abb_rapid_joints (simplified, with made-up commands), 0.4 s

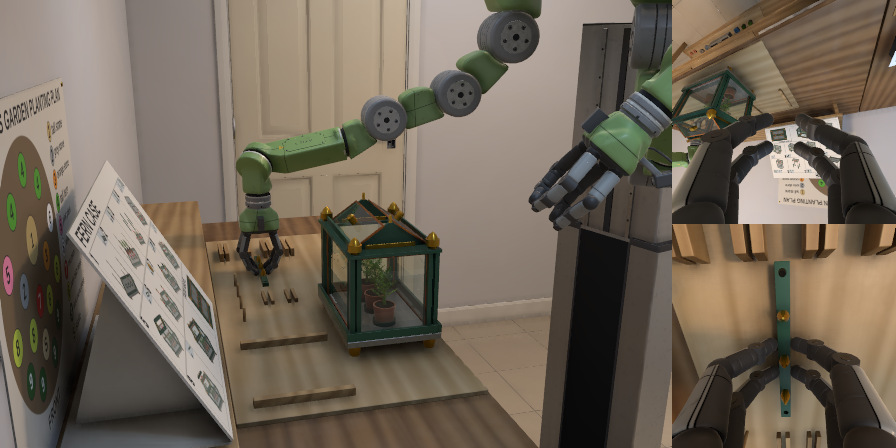R joints 24 44 16 18 152 93 -35, 605 -426 24, 0 0 -100, -96 28 0, 13, tips 18 -14 146, 18 15 147, -18 15 147, -18 -13 147. L joints 41 -14 82 61 106 -151 -85, 497 352 327, 50 -41 -77, 64 77 1, 24, tips 19 20 146, 18 -20 146, -18 -20 147, -18 20 146. Torso joints 842. Base. Camera 1164 967 550, -46 -84 -27, -88 48 -1
T_ROB_R: MoveAbsJ [23.7,43.5,16.4,18.3,152.2,93.4,-35.4], v10, fine, tool0;
T_ROB_R: g_MoveTo 12.9;
T_ROB_R: Set_thumb [18.2,-14.2,146.3];
T_ROB_R: Set_index [18.4,14.7,146.5];
T_ROB_R: Set_middle [-18.4,14.6,146.6];
T_ROB_R: Set_ring [-18.4,-13.1,146.7];
T_ROB_L: MoveAbsJ [41.5,-14.4,82.3,61.3,106.3,-150.6,-85.0], v10, fine, tool0;
T_ROB_L: g_MoveTo 23.7;
T_ROB_L: Set_thumb [18.7,19.8,146.4];
T_ROB_L: Set_index [18.4,-19.9,146.1];
T_ROB_L: Set_middle [-18.4,-20.1,146.8];
T_ROB_L: Set_ring [-18.4,19.8,146.5];
Set_torso [842.2];
Set_base [0.0,0.0,0.0];

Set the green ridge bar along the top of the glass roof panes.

T_ROB_R: MoveAbsJ [23.6,41.0,19.8,19.1,151.2,95.6,-36.2], v40, fine, tool0;
T_ROB_R: g_MoveTo 0.0;
T_ROB_R: Set_thumb [18.2,18.1,127.3];
T_ROB_R: Set_index [18.4,-27.7,117.3];
T_ROB_R: Set_middle [-18.4,-27.7,117.3];
T_ROB_R: Set_ring [-18.4,28.3,116.9];
T_ROB_L: MoveAbsJ [41.5,-14.5,82.4,61.3,106.4,-150.7,-85.0], v10, fine, tool0;
T_ROB_L: g_MoveTo 24.1;
T_ROB_L: Set_thumb [18.7,19.4,146.4];
T_ROB_L: Set_index [18.4,-19.9,146.2];
T_ROB_L: Set_middle [-18.4,-20.2,146.8];
T_ROB_L: Set_ring [-18.4,19.3,146.4];
Set_base [0.2,-0.1,0.0];
